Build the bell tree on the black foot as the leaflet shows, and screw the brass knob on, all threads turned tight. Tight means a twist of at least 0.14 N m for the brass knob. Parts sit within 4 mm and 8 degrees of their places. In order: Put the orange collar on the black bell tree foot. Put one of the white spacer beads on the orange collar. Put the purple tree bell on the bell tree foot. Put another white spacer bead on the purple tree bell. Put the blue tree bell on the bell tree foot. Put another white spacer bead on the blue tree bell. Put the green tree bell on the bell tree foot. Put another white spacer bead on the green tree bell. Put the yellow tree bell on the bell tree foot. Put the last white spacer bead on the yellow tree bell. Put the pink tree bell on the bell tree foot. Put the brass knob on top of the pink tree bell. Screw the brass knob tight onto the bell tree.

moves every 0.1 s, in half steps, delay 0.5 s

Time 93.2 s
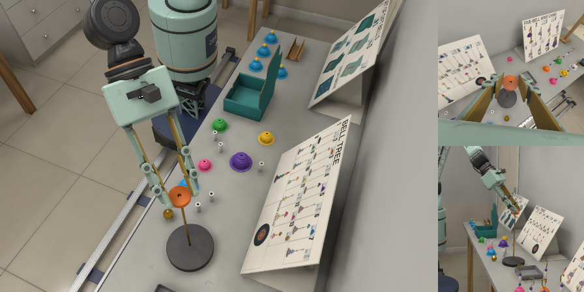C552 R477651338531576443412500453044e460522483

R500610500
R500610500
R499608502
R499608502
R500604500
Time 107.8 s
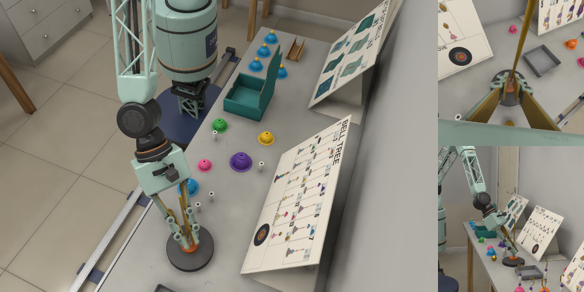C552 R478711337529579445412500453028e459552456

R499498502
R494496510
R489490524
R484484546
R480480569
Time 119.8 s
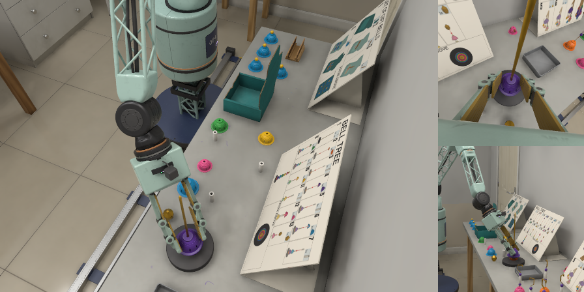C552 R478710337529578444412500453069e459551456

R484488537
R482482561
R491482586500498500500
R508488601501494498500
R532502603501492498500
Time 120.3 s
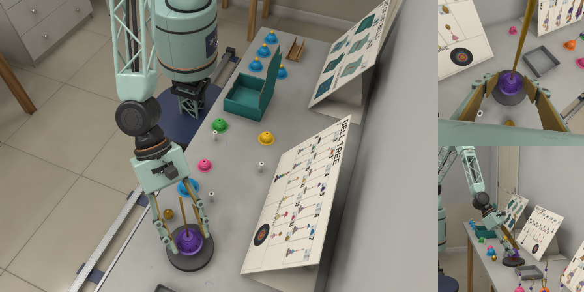C552 R477710339529578444412500453077e458550457

R549510596501492498500
R559514583501492498500
R553516566
R542516548503494499500
R533512535503494499500
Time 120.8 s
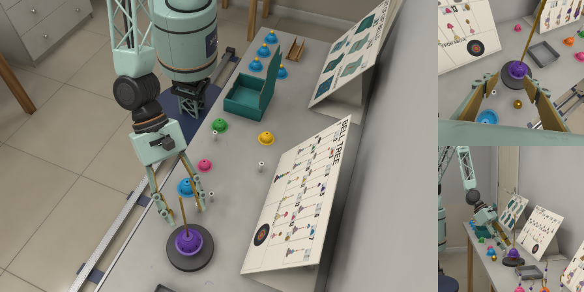C552 R477706359531577444413499451077e457539466

R520506522
R513504514
R509502509
R506502506501498498500
hold
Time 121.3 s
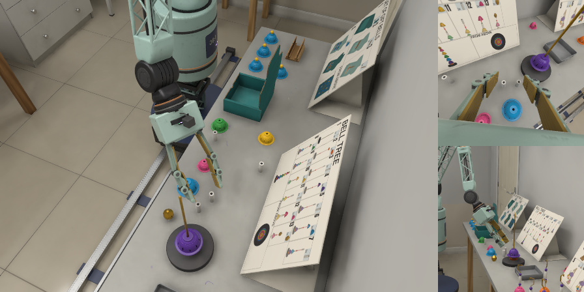C552 R488710375533576444415499448077e463536468

R502502501
hold
hold
hold
R500500500500500500460
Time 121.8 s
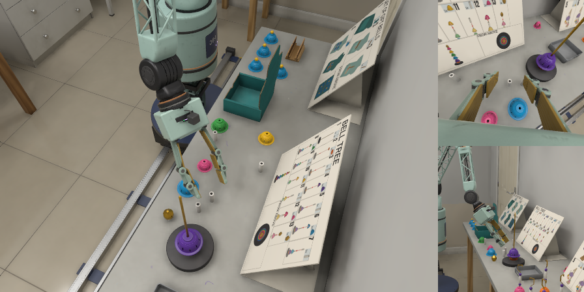C552 R490710377534576445415500447077e464536468

R500500500500500500460
R500500500500500500460
hold
R500500500500500500463
hold
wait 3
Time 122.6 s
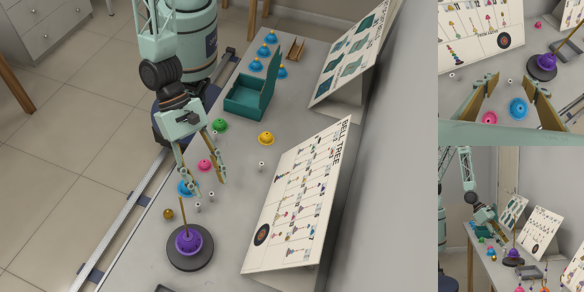C552 R491710377535576445415500447060e464536468

hold
R502504497
R505512491
R509528489
R509542489
R508544490
R503532495
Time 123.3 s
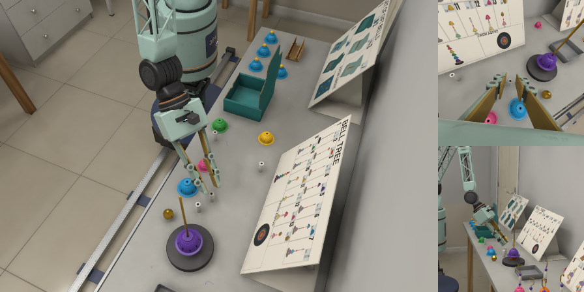C552 R491710377535576445415500447030e464537468

R501520498
R500510500
R500506500
hold
hold
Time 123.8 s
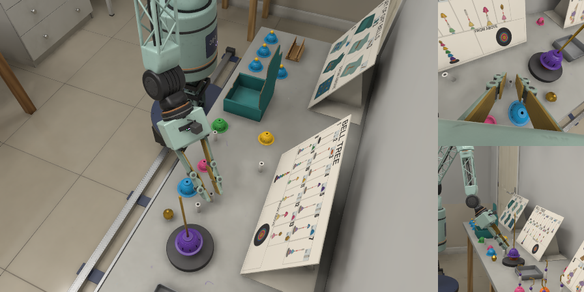C552 R493718375535576446416500446030e465544461

hold
R500500500500500500471
hold
hold
hold
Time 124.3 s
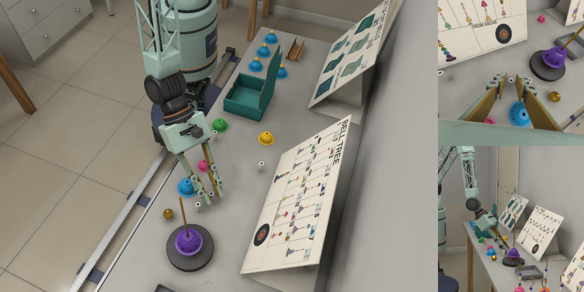C552 R493721375535576445415500447030e465545460

hold
hold
R500494500
R500480500
R498456499
R496428495
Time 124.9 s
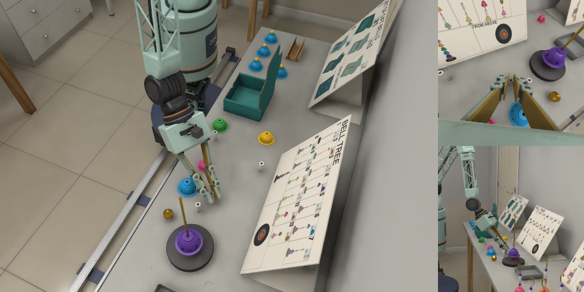C552 R493721375535576445415500447014e465545460

R491404488
R485392478502502501500
R478390469
R472392464500502500500
R468394459500502500500
R465396455500504500500
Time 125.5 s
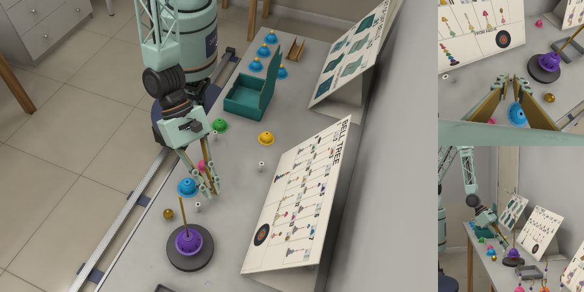C552 R492710374534576445415500447014e464535469

R464396454500504500500
R466396454498504499500
R467396456498504499500
R465400455498504499500
R468408459498504499500
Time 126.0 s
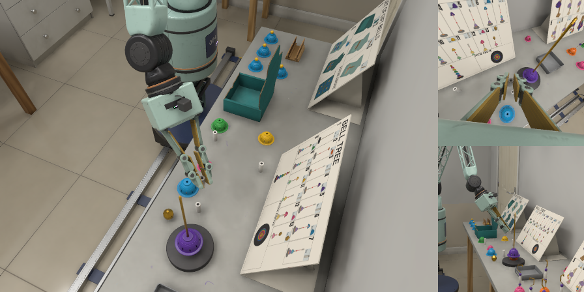C552 R484680364533577445414500449014e462522483

R475422463498504499500
R482440471
R486458481
R491472488497502501500
R496482491
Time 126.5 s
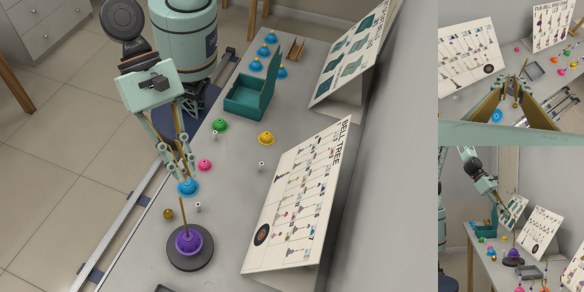C552 R476656354532577444413500451014e459515492

R497490494
R497496496
R498496499
hold
hold
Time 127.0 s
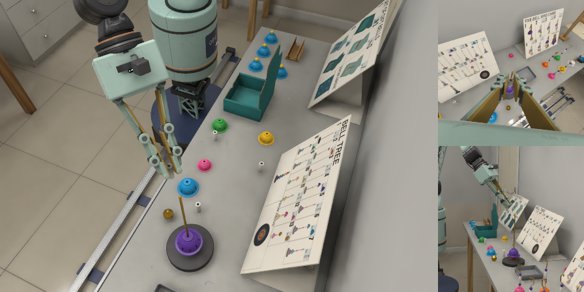C552 R472644349531577443412500453014e458513494

hold
R503502495
R507502488
R516504475
R521504466
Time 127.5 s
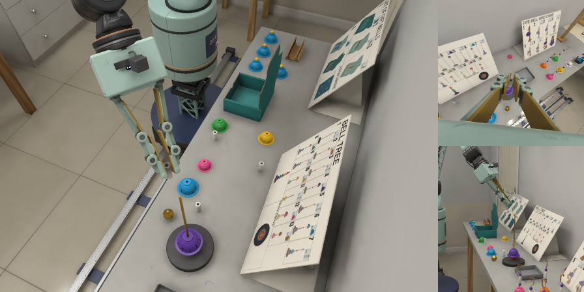C552 R472642348530576443412500453014e458513495

R521504462
R519502465
R515502474
R511502481
R506500490
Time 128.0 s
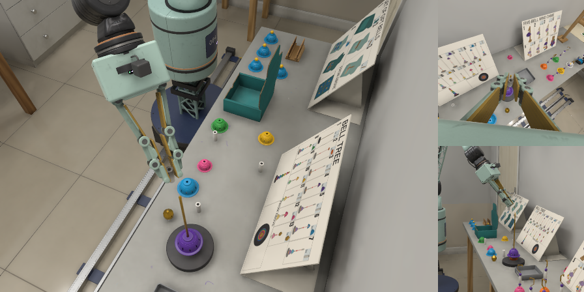C552 R474643344530577444412500453014e459516491

R503498495
R502502497
R501506498
R500508500
R499510502
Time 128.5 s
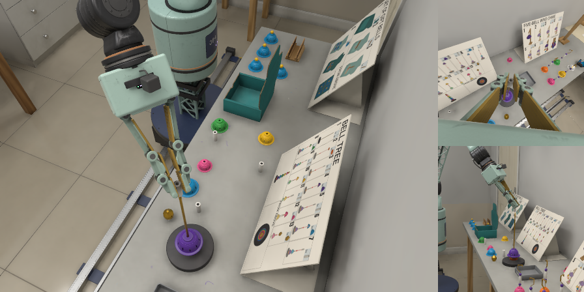C552 R478644338530577443412500453014e461519487

R499510502
R500512500
hold
R500504500
hold
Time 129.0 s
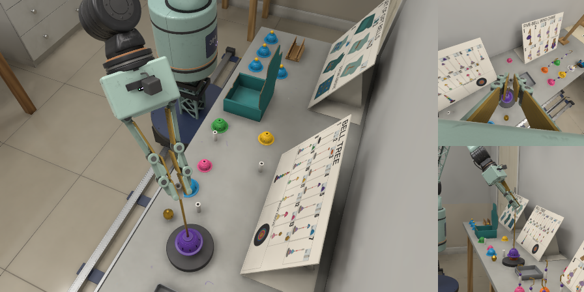C552 R478645337530576443412500453014e461519486

hold
R500514500
R500530500
R500562500
R500584500
R501604498
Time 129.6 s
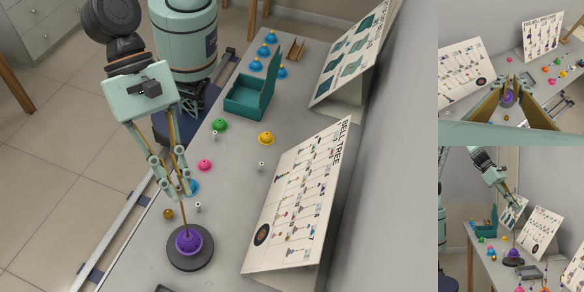C552 R478647337530576443412500453014e461520485

R500616500
R502620501
R500618500
R502608501
R499588502
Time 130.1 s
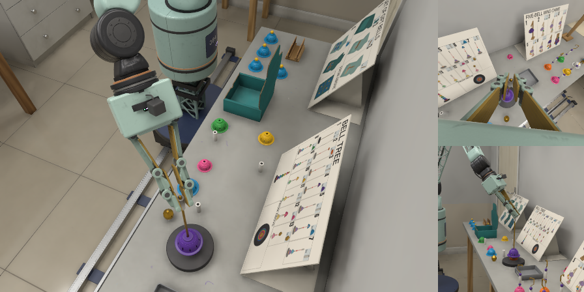C552 R478663337530576443412499453014e460526478

R500568500
R502548501
R501528503
R500514500
hold
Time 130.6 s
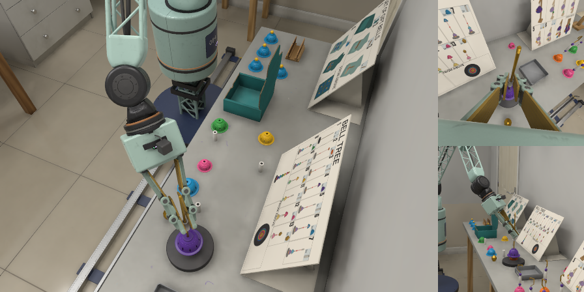C552 R478691337531576443412500453014e459540465

hold
hold
hold
R500500500500500500540
R500500500500500500540
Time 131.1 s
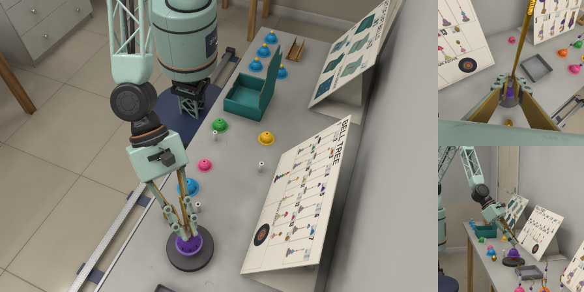C552 R478698337530576443412500453014e459544462

R500500500500500500540
R500500500500500500540
R500500500500500500540
R500500500500500500527
hold
hold
